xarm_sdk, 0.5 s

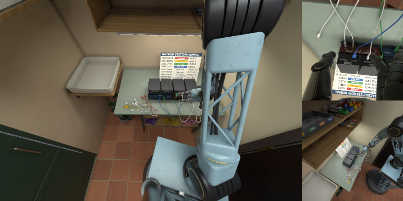R 608 28 160, 47 8 -88, -27 96 -6, 107, tips 0 -66 184, 30 124 158, 0 64 184, -30 122 159. Base. Camera 8 223 897, 53 16 -83, 28 -96 0
arm.set_servo_cartesian([608.4, 28.4, 160.4, -176.3, 28.0, -162.3])
arm.set_gripper_position(596)
arm.move_thumb(0.0, -65.7, 184.1)
arm.move_index(30.3, 123.5, 158.1)
arm.move_middle(0.0, 64.4, 184.5)
arm.move_ring(-30.3, 122.3, 159.2)
base.move(0.0, 0.0, 0.0)

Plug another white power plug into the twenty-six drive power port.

arm.set_gripper_position(361)
arm.move_thumb(0.0, -47.9, 183.1)
arm.move_index(30.3, 124.9, 157.0)
arm.move_middle(0.0, 37.3, 183.8)
arm.move_ring(-30.3, 125.4, 156.3)
